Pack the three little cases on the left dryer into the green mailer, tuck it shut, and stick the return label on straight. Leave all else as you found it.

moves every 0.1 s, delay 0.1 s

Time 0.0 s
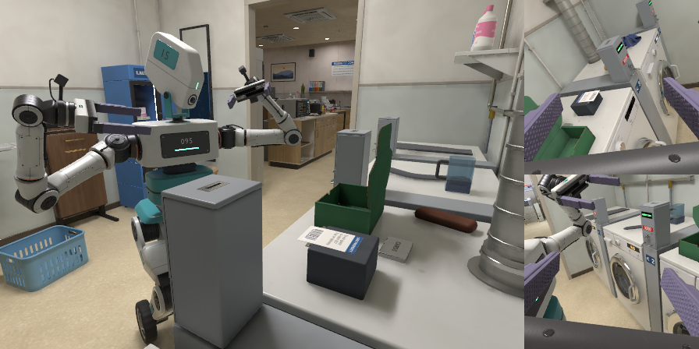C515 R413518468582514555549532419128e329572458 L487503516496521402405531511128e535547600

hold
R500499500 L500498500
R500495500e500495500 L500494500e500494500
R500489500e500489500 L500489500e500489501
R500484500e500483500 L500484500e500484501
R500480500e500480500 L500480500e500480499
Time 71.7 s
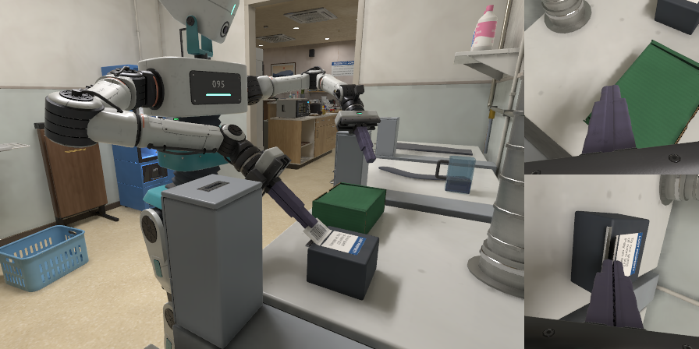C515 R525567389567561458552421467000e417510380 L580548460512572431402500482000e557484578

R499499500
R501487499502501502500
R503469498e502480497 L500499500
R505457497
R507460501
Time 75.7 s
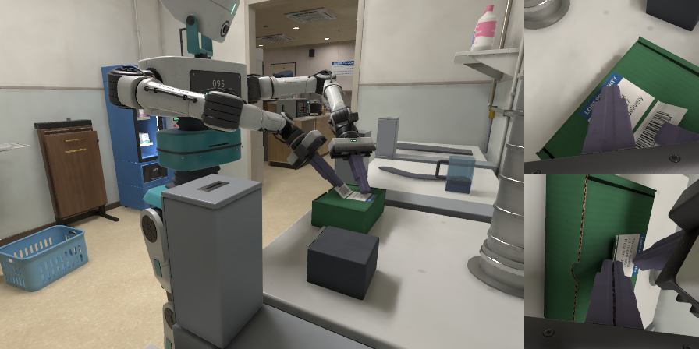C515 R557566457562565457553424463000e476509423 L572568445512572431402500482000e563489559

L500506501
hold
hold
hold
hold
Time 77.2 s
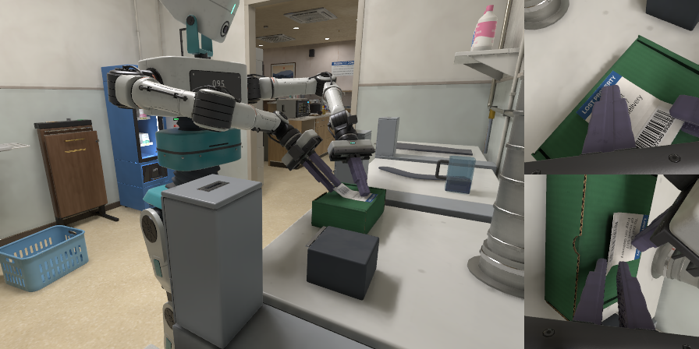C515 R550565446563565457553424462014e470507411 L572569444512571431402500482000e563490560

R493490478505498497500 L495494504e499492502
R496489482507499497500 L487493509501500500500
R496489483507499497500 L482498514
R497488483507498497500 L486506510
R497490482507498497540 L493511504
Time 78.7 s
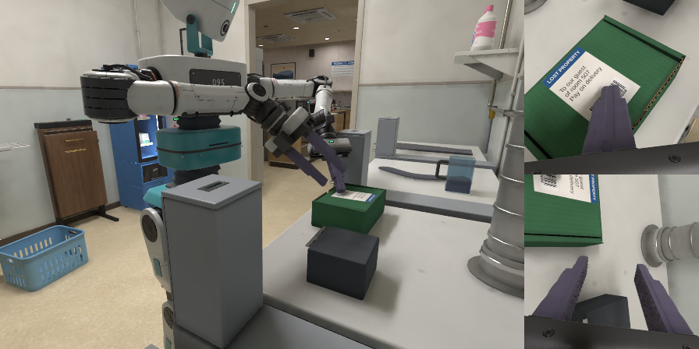C515 R542547416573568491550439439059e430500382 L558569454513571431402500482000e561493569

R498494490504499500500 L499506501
hold
hold
hold
L499496502
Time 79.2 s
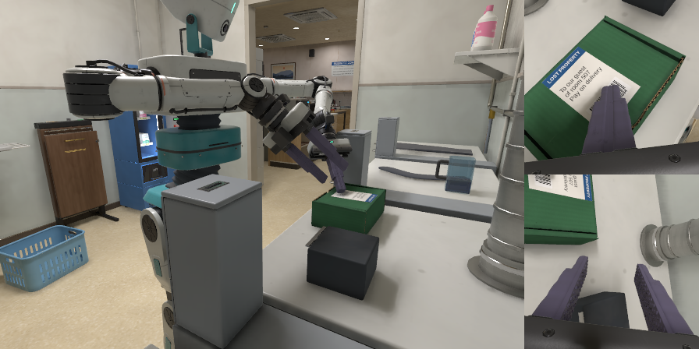C515 R542545414573568494550441437059e427499381 L558569454513571431402501482000e561493569

L500485506501500501540
L508469514499500500540
L515461525498500499540
L521458533497500499540
L523460536497500500540
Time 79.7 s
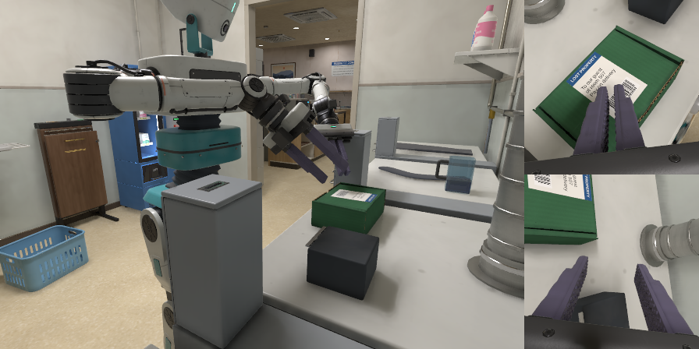C515 R542545414573568494550441437059e427499381 L562556463513570430402501482019e557489580

L520467530497500500530
L515476522497500500500
L509488512
hold
L501500500
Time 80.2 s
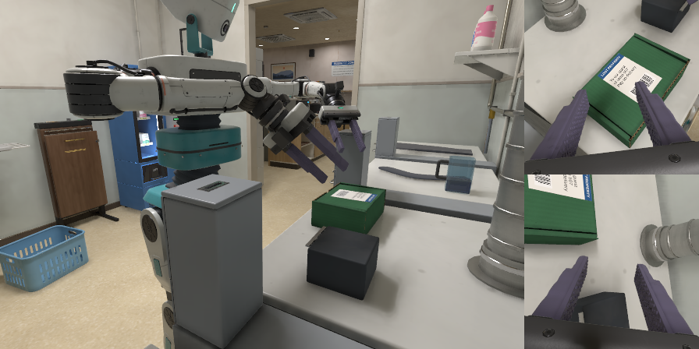C515 R542545414573568494550441437059e427499381 L570542475513567427402500482060e545492598

L500500500
hold
hold
hold
hold
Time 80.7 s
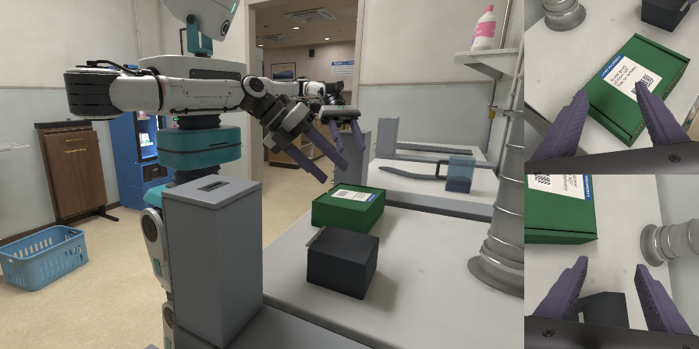C515 R542545414573568494550441437059e427499381 L570542475513567427402500482060e545492598

hold
hold
hold
hold
hold
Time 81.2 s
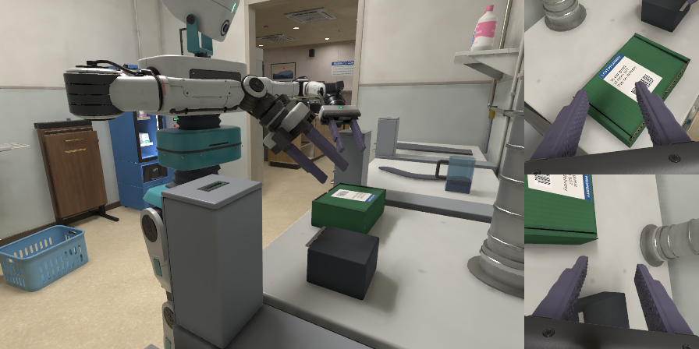C515 R542545414573568494550441437059e427499381 L570542475513567427402500482060e545492598

done
